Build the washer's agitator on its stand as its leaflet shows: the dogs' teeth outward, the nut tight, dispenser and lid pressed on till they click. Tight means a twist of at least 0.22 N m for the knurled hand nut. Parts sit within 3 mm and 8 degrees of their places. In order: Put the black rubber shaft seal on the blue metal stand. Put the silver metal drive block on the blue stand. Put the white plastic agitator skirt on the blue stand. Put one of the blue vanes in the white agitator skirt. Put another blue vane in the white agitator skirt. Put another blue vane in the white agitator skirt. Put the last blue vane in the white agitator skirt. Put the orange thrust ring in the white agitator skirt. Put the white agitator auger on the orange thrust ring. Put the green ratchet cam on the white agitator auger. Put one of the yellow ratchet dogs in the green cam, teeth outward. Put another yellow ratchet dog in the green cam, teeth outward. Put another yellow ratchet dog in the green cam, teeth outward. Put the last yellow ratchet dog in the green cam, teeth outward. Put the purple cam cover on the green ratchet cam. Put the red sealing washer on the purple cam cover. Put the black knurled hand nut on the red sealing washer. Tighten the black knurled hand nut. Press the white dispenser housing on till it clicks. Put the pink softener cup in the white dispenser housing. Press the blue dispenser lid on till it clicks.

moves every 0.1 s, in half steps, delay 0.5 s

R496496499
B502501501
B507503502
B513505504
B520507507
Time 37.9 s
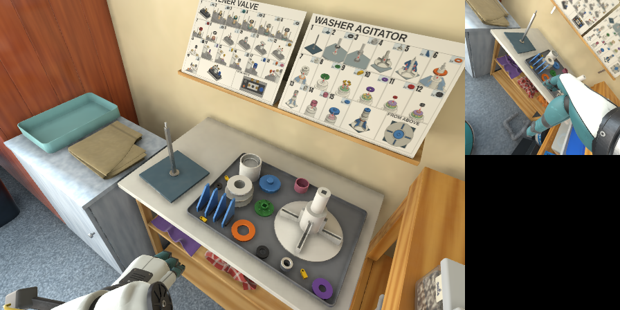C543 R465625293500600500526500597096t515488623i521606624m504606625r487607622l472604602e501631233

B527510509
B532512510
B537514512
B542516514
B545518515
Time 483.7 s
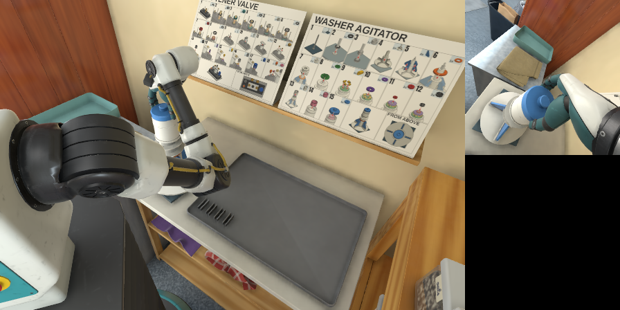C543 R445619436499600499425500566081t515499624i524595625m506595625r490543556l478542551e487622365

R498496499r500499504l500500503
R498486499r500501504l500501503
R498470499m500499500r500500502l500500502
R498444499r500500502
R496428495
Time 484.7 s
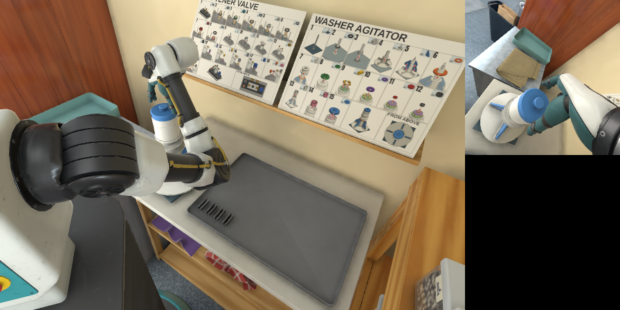C543 R446612436500600499425500566096t515490624i524604625m506604625r490541564l478540558e487619368

R484464449
R484462449
R483464453
R488476470
hold
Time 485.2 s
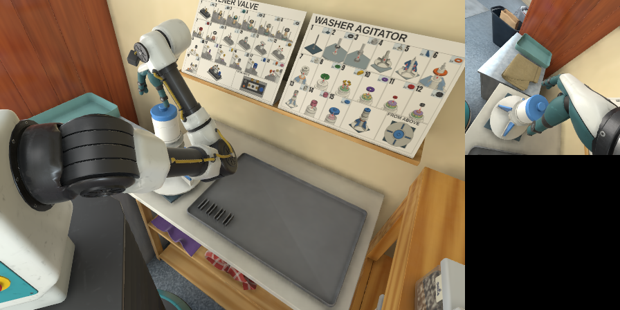C543 R443601426500600500425500566096t515490624i524604625m506604625r490540566l479540559e491614371

R498498499
hold
hold
hold
hold
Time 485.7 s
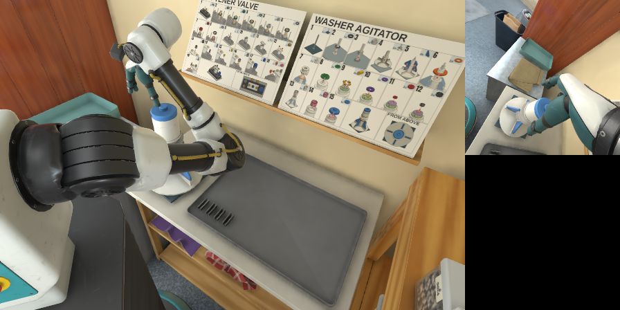C543 R440593414500600500425500566096t515490624i524604625m506604625r490540566l478539560e496609372

R494496500
hold
hold
hold
hold
hold
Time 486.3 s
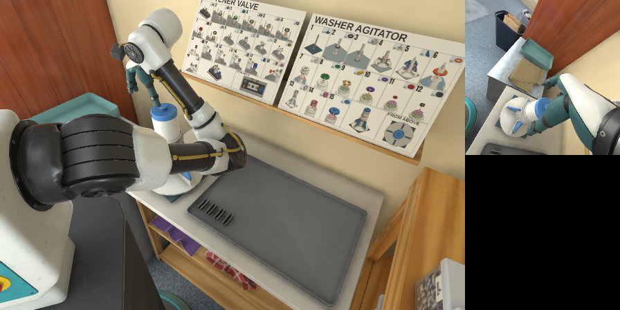C543 R440593414500600499425500566096t515490624i524604625m506604625r490540566l478539560e497609372

R496498499
hold
hold
hold
hold
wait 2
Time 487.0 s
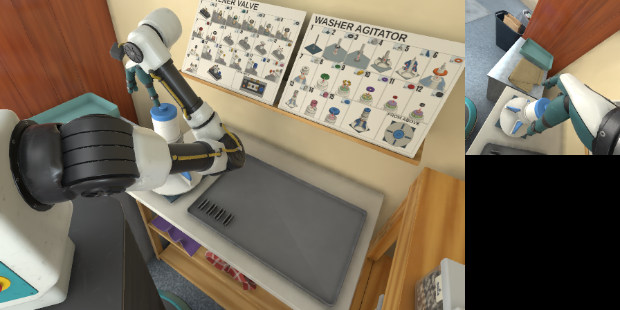C543 R440593414500600499425500566096t515490624i524604625m506604625r490540566l478539560e496609372

hold
hold
hold
hold
hold
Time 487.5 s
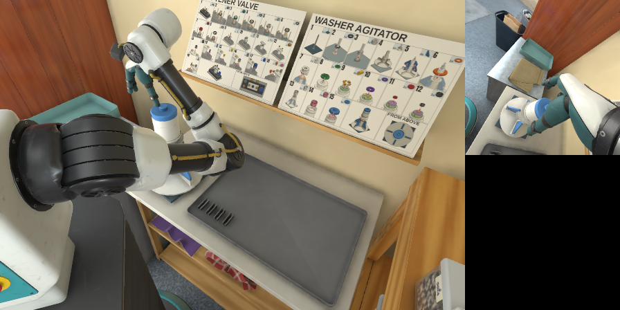C543 R440593414500600499425500566096t515490624i524604625m506604625r490540566l478539560e495609372

hold
hold
hold
hold
hold
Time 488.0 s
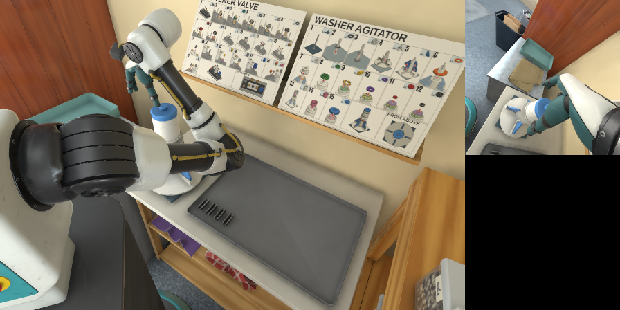C543 R440593414500600499425500566096t515490624i524604625m506604625r490540566l478539560e495609372

done
